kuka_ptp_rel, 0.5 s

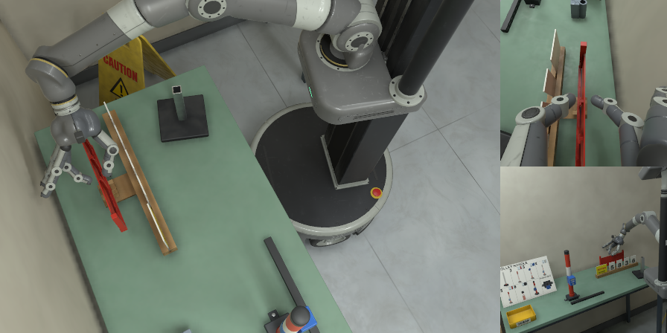R joints 0 57 5 61 11 85 -51, 742 196 155, -11 61 -79, 97 24 5, 26, tips 0 -26 176, 30 122 159, 0 23 178, -30 122 159. Torso joints 761. Base. Camera 483 737 1310, -10 -39 -92, -98 20 2

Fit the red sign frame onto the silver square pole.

PTP_REL {A1 -0.04, A2 0.60, A3 -0.05, A4 -0.78, A5 -0.39, A6 0.64, A7 -0.10}
GRIP(26.5)
